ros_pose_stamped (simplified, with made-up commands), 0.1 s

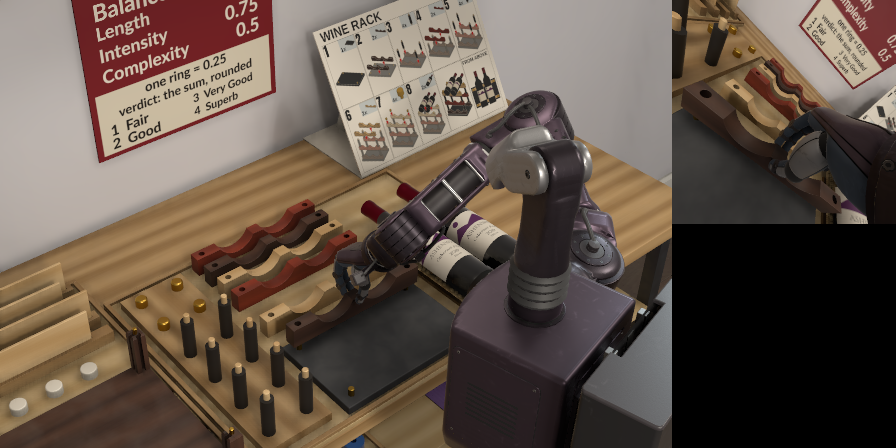R 456 -198 81, 2 -2 -100, 97 -24 2, 17, tips 12 24 104, 20 54 105, 6 54 105, -9 36 47, -18 35 42. Base. Camera -326 833 1209, 49 -62 -61, -79 -62 -1
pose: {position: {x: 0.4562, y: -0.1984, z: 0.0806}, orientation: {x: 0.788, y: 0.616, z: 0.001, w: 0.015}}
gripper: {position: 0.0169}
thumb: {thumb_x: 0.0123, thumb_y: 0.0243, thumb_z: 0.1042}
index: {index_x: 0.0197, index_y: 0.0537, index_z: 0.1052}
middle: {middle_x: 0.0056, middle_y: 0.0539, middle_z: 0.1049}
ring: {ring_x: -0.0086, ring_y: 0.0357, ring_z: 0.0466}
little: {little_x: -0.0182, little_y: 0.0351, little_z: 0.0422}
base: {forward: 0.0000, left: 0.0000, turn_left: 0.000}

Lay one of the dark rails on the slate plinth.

pose: {position: {x: 0.4558, y: -0.1981, z: 0.0769}, orientation: {x: 0.790, y: 0.612, z: 0.001, w: 0.014}}
gripper: {position: 0.0024}
thumb: {thumb_x: 0.0143, thumb_y: 0.0424, thumb_z: 0.0981}
index: {index_x: 0.0183, index_y: 0.0441, index_z: 0.1022}
middle: {middle_x: 0.0052, middle_y: 0.0458, middle_z: 0.1020}
ring: {ring_x: -0.0087, ring_y: 0.0360, ring_z: 0.0463}
little: {little_x: -0.0179, little_y: 0.0351, little_z: 0.0422}
base: {forward: -0.0001, left: -0.0001, turn_left: 0.000}
